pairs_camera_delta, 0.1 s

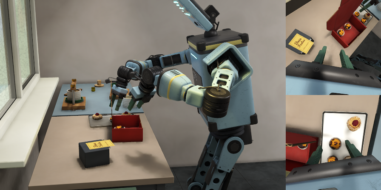R -167 68 2083, -31 95 8, -46 -23 86, 74. L -38 53 1650, -39 66 64, 76 -16 63, 44. Base. Camera 703, 0 -97 -26

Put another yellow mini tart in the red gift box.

R: position x=-2 y=+12 z=+4 rotation rx=+0.1 ry=-0.5 rz=-0.1 | L: position x=+0 y=+0 z=+0 rotation rx=+0.1 ry=+0.0 rz=-0.1
